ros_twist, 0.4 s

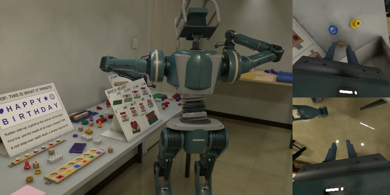R 338 -299 343, 1 0 -100, 100 2 1, 31. L 370 234 44, -6 -19 -98, -97 -23 10, 34. Base. Camera -1485 371 633, 96 -7 -27, -6 -100 2

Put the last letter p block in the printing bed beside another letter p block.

right_twist: {linear: {x: 0.000, y: 0.000, z: 0.000}, angular: {x: 0.00, y: 0.00, z: 0.00}}
right_gripper: {position: 0.031}
left_twist: {linear: {x: -0.002, y: -0.009, z: -0.044}, angular: {x: 0.02, y: 0.00, z: 0.00}}
left_gripper: {position: 0.034}
cmd_vel: {linear: {x: 0.000, y: 0.000}, angular: {z: 0.000}}
